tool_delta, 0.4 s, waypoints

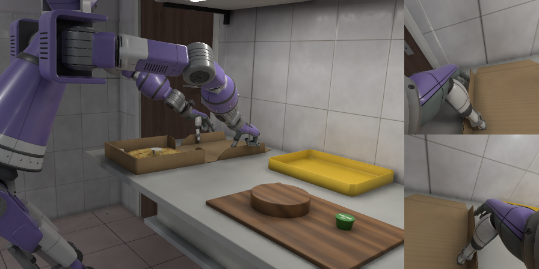R 181 346 1413, 0 93 37, 93 -14 33, 71, tips 15 -12 123, 17 105 124, 6 43 74, -10 40 66. L 30 345 1613, 35 93 -11, -58 13 -80, 71, tips 15 12 123, 18 -105 124, 6 -44 74, -10 -40 66. Base. Camera 381, 1 21 98, 100 -3 0

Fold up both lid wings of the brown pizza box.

R522490503520489501498t500501500i501497501m500500500r500500500 L522508502481490498501t500500500i500499499m500500500r500500500 B500500500
